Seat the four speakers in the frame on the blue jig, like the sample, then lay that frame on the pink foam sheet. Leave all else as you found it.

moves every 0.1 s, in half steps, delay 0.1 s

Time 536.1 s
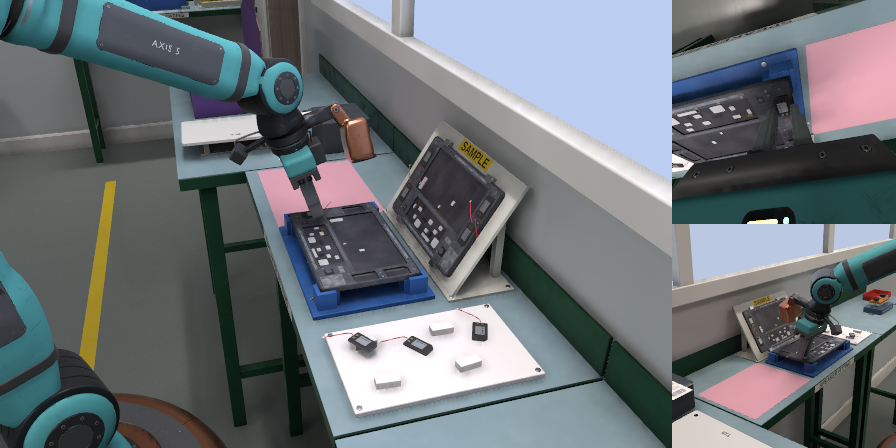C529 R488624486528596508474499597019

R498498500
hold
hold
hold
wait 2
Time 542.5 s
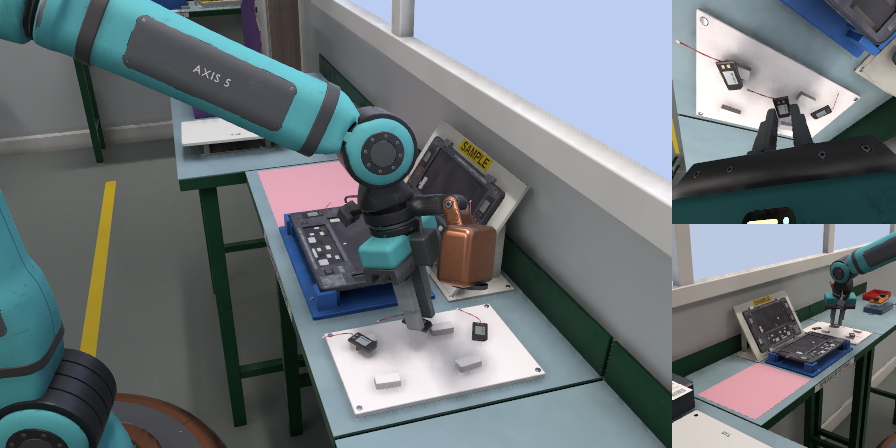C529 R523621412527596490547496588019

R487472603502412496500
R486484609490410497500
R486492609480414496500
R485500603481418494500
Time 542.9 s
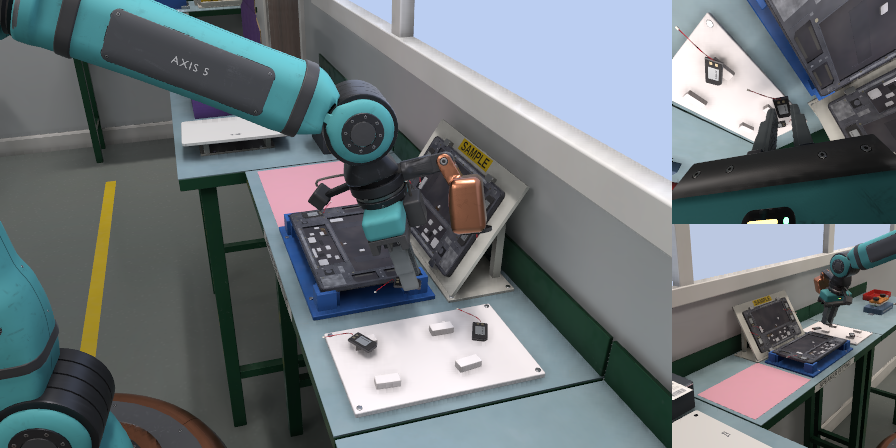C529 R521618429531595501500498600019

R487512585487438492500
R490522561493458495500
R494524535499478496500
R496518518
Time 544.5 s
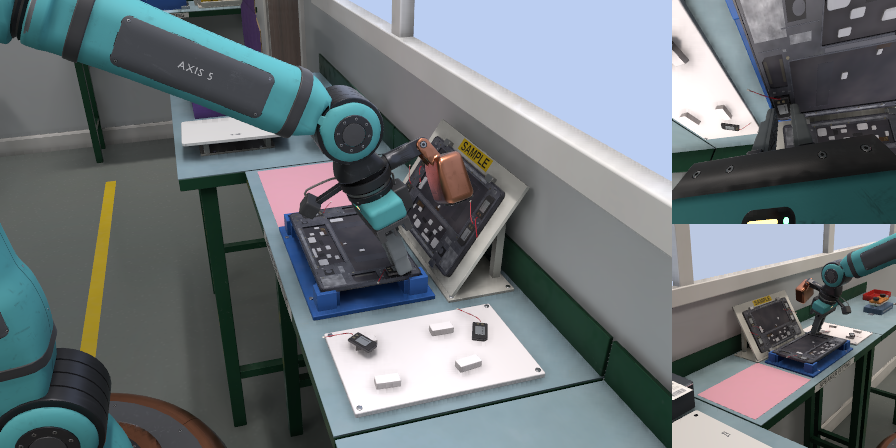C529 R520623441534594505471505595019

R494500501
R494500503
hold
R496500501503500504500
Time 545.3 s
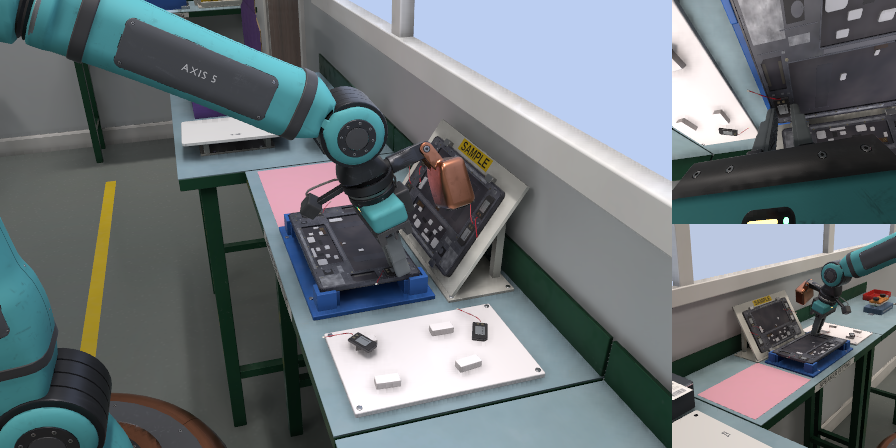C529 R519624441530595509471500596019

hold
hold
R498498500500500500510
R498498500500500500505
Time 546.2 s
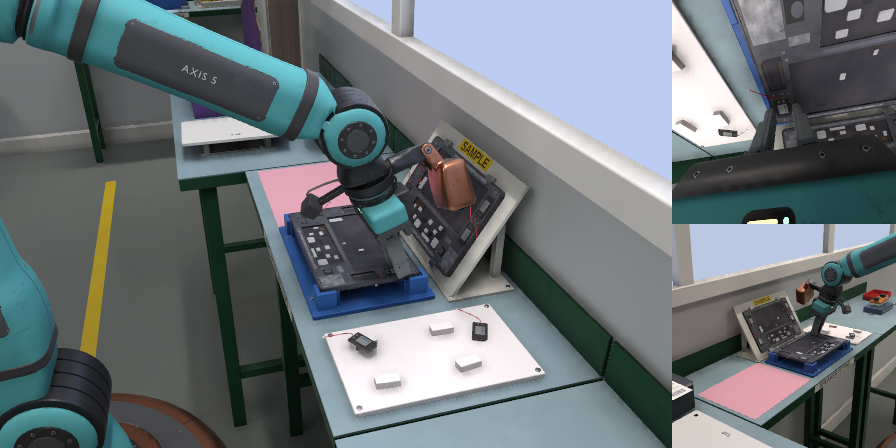C529 R519623441530595509471500596024

R533466464492464501500
R547476447482446498500
R554488438473434493500
R556494437467428488500
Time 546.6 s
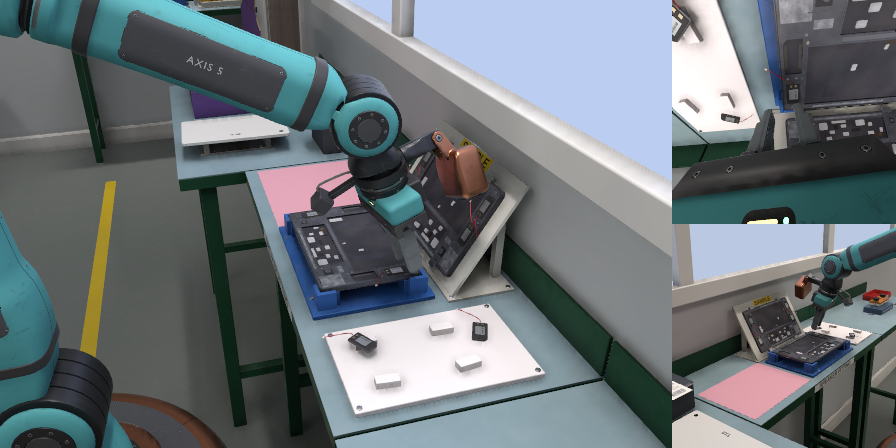C529 R525619436528596510453505588028

R557500435469426490500
R558504437482424498500
R554506440499426510500
R549508444514428520500
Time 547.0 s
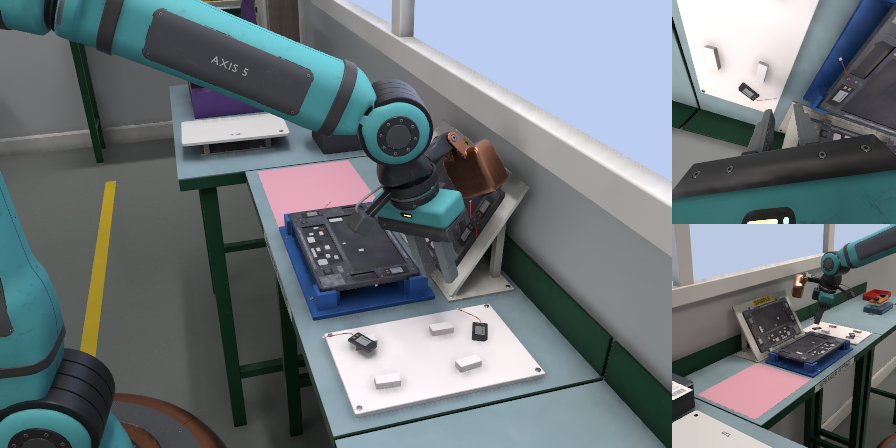C529 R534619425528596507422519560028

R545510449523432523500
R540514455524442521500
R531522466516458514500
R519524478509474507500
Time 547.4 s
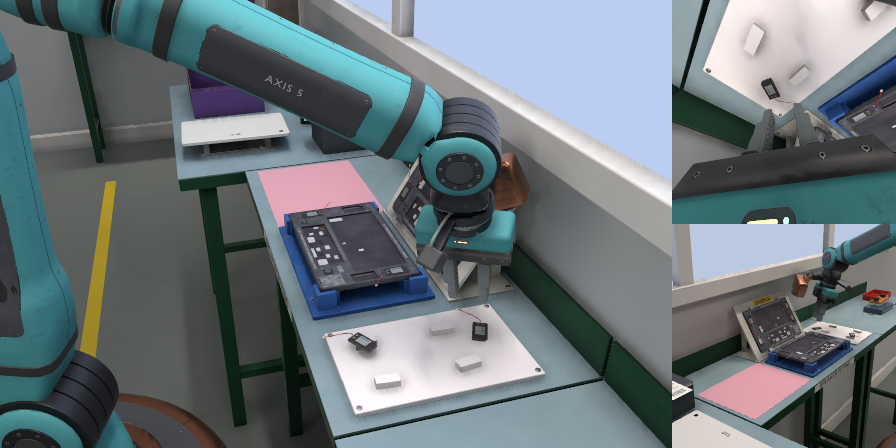C529 R542621417511596526404503529028

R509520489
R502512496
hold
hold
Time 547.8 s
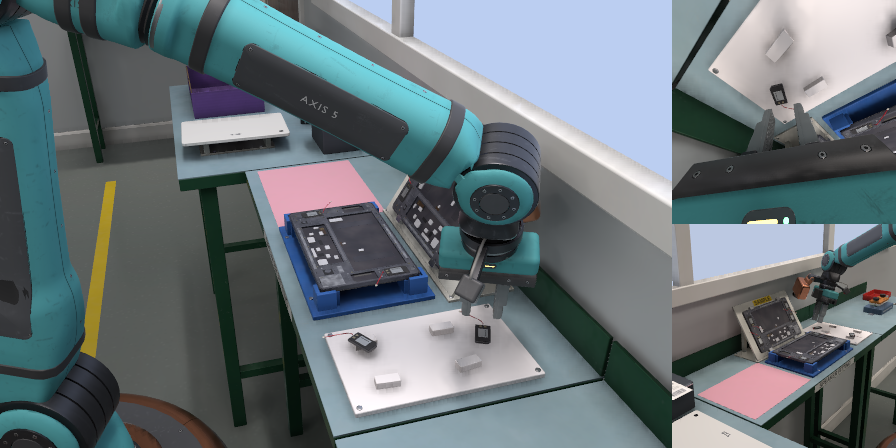C529 R544625415507596529402501521028

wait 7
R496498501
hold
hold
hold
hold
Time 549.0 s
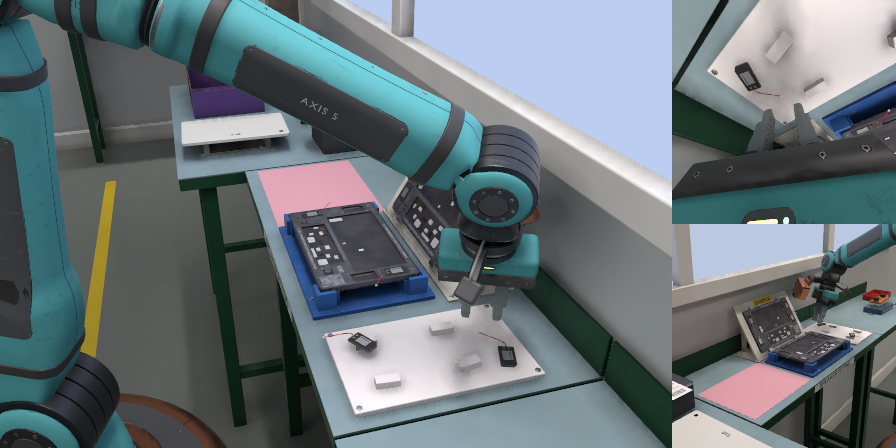C529 R544625415507596529402501521028

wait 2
R506496487500496500500
R514496471500492500500
R524496451500486500500
R530498439500482500500
R527496443500484500500
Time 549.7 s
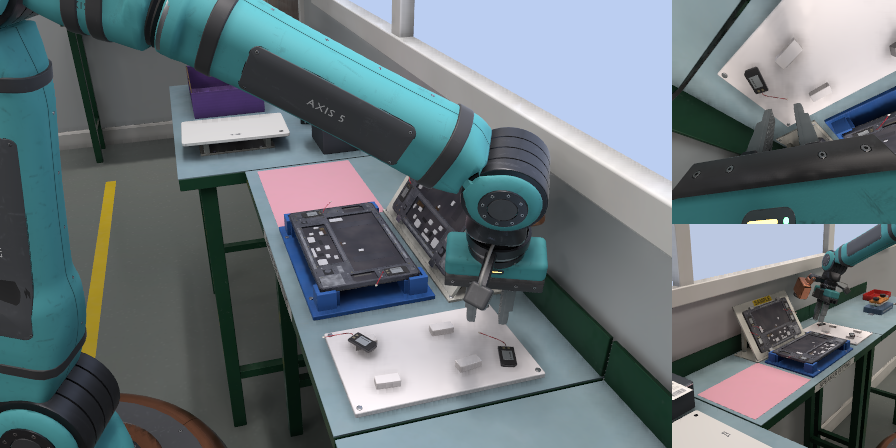C529 R546625410506596529401501516028

R520496454
R511496473
hold
hold
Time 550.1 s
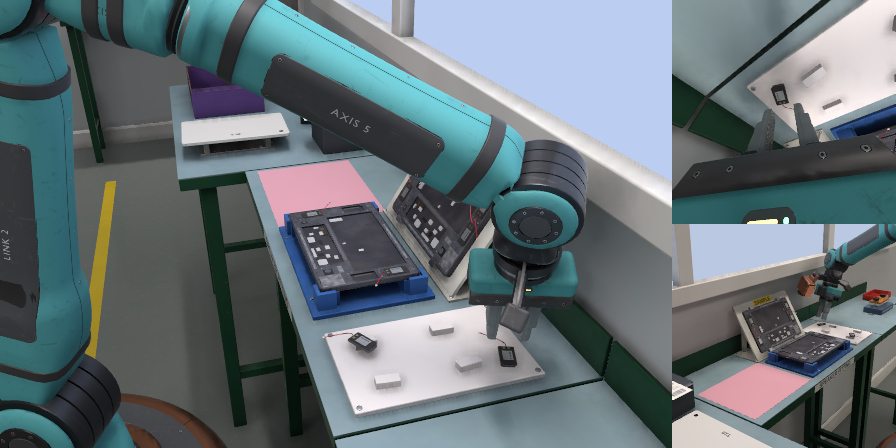C529 R550624403504595530401501511028

R498498500
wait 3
R498508502
R498518502
R498528502
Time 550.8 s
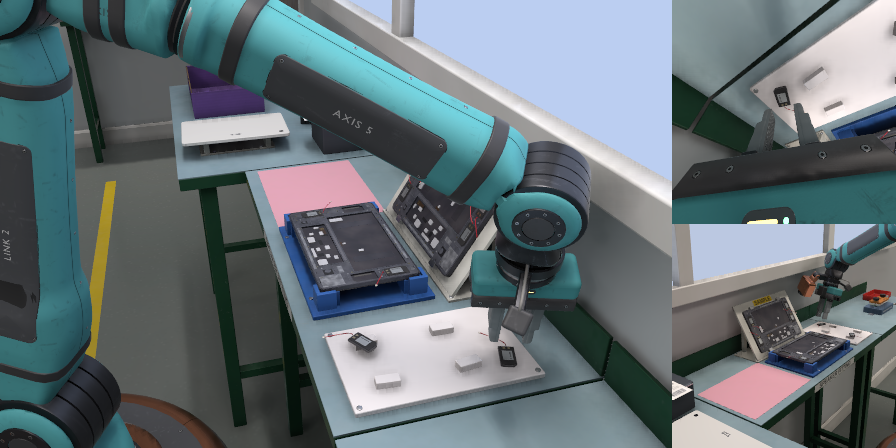C529 R550625403504596529401501511028

R498530500
R498524500
R500518500
hold
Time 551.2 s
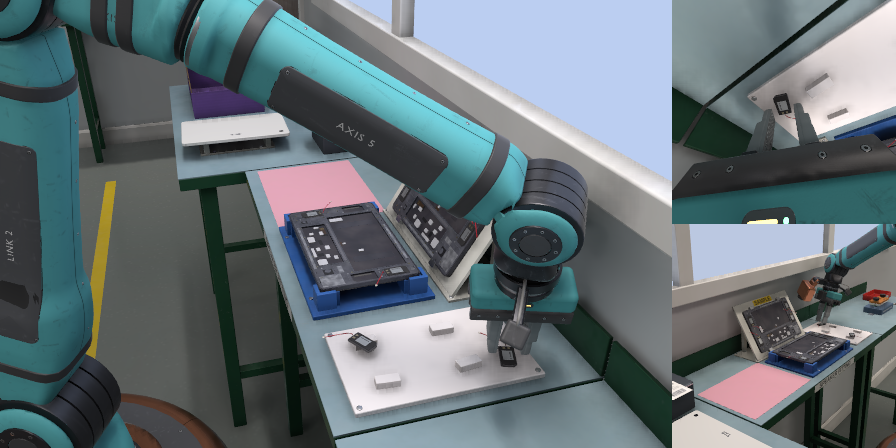C529 R550630403504596529401501511028

hold
hold
R498498502500500500487
hold
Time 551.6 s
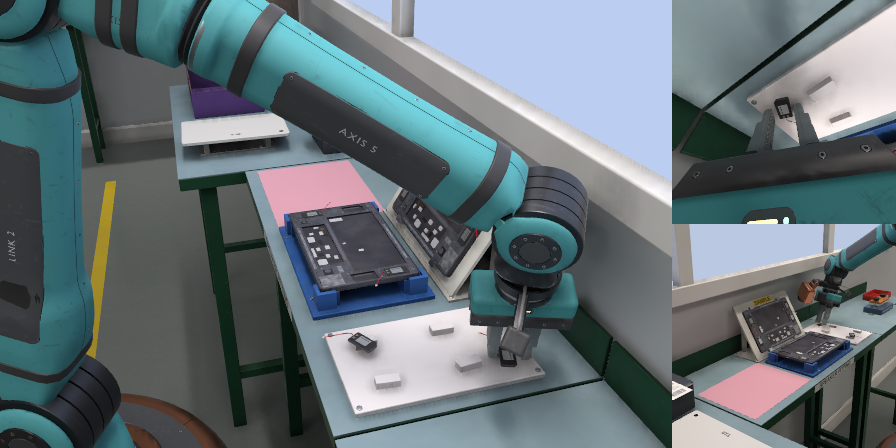C529 R550631403504596529401501511028

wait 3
R498498500500500500495
hold
hold
R496480500
R494462503500504500500
R480440514493520495500
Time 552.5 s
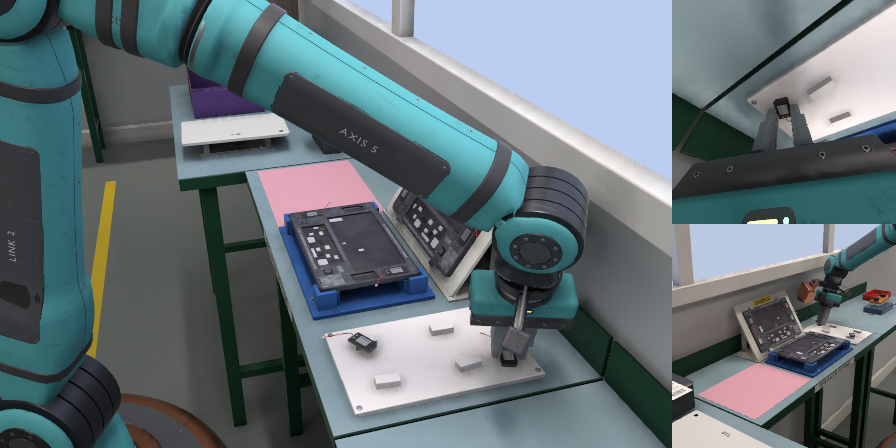C529 R550630403503596529401500511019

R464432530485538490500
R444440545476556481500
R430454558473566472500
R419472566477572471500
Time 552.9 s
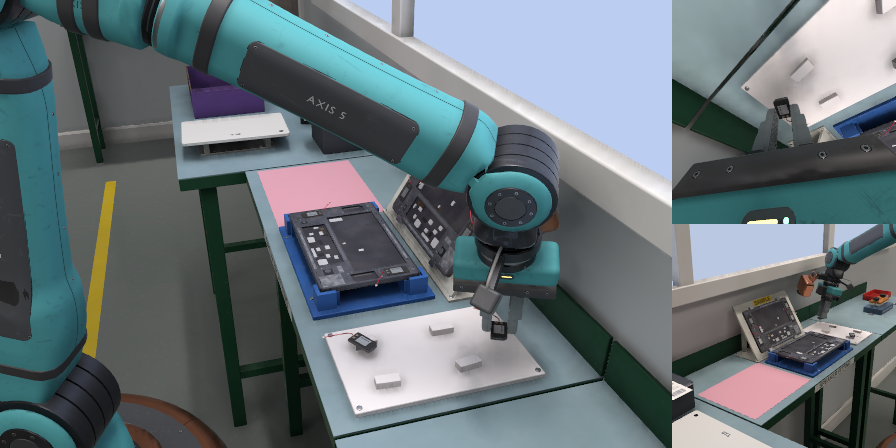C529 R544621408514597519405507531019

R410482573485574474500
R404488577503574488500
R399490580520574501500
R399492580532572514500
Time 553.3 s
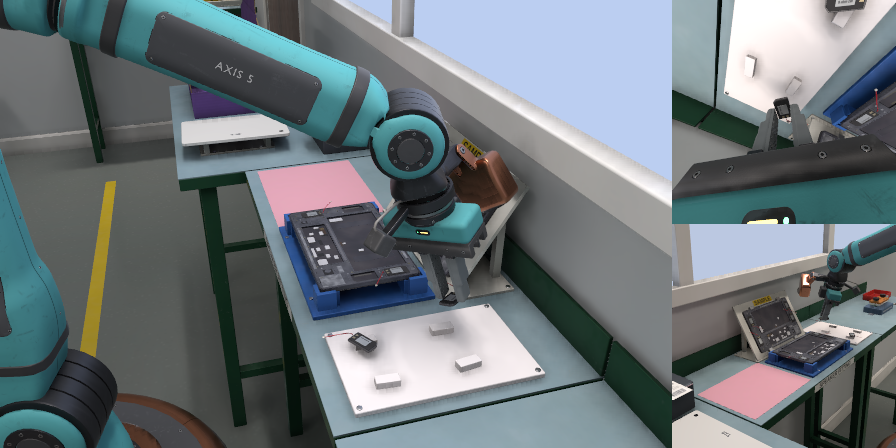C529 R532618418530595503424521561019

R401496580538572519500
R403500579534570518500
R410506573527566513500
R429514556515550508500
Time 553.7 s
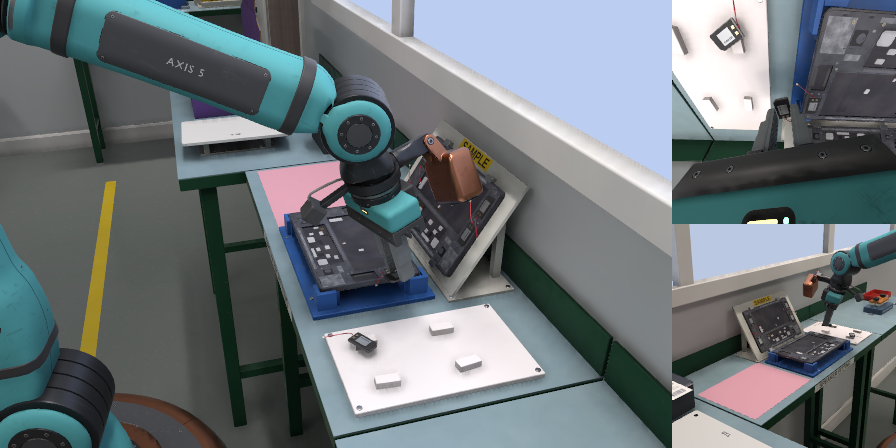C529 R515618432525596510458501591019

R451522538508530503500
R475522519504514500500
R489516509
R496506501
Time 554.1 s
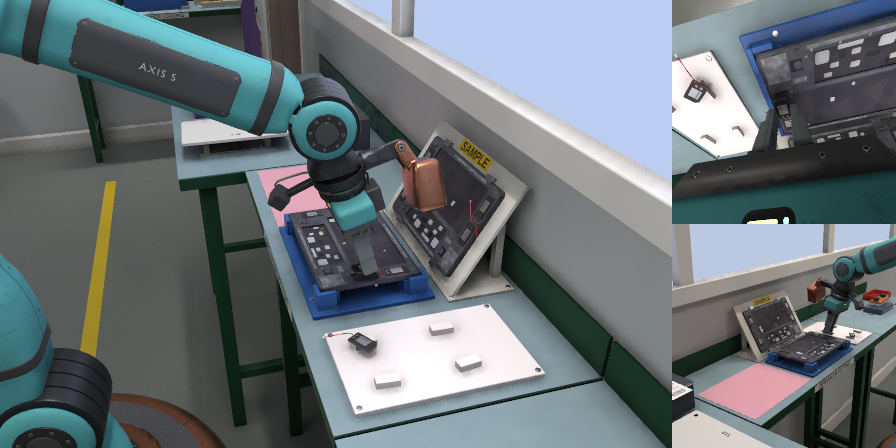C529 R507621438524596511475496597019

hold
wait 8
R500498498
hold
hold
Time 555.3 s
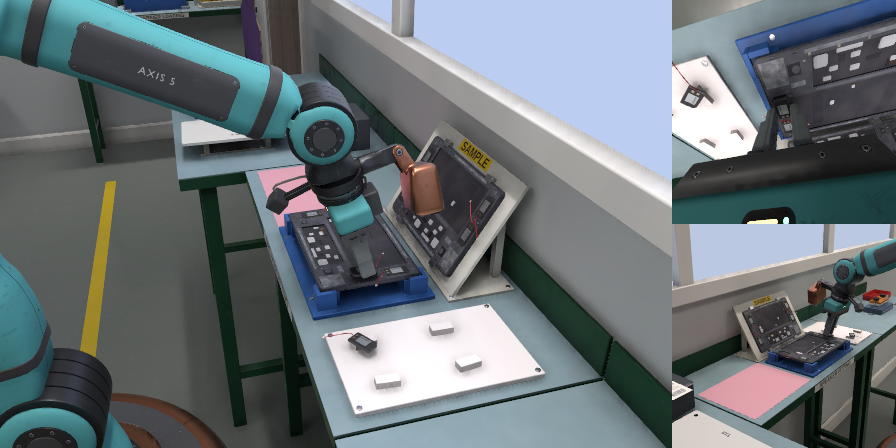C529 R507622438524596511475495597019

hold
R498498500
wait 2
R498504500
R498508500
R498510500
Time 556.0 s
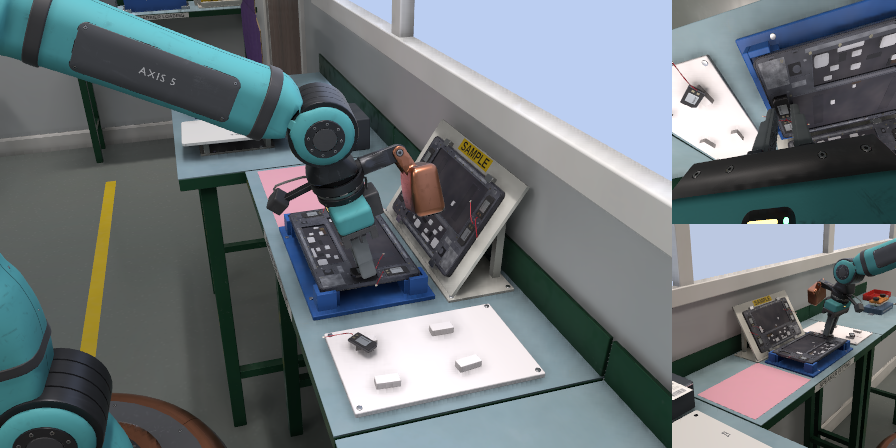C529 R507622438524596511475495597019

hold
R500502498
R502500498
R502500496
